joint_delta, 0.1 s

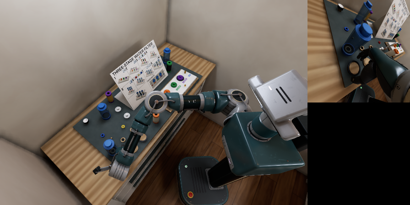R joints 94 4 -121 69 86 -94 148, 592 -37 50, 0 1 -100, 9 -100 -1, 66, tips 15 6 124, 24 87 126, 6 87 125, -10 41 66, -22 39 59. Torso joints 671. Base. Camera 429 215 954, -2 -57 -82, -100 5 0

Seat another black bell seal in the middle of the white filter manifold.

R478496494485487513500501t500500500i500500500m500500500r500500500l500500500 B500500500
